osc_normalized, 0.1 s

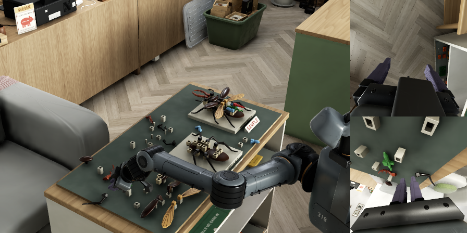R 531 -658 913, 17 -63 -76, 68 64 -37, 15. L 462 -37 707, 0 0 -100, 0 -100 0, 94. Base. Camera 1135 634 2110, -47 -70 -54, -84 55 2

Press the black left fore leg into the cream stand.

[0.159, 0.033, -0.017, -0.103, 0.125, 0.122, 0.69, 0.000, 0.000, 0.000, 0.000, 0.000, 0.000, -1.00, 0.000, 0.000, 0.000]
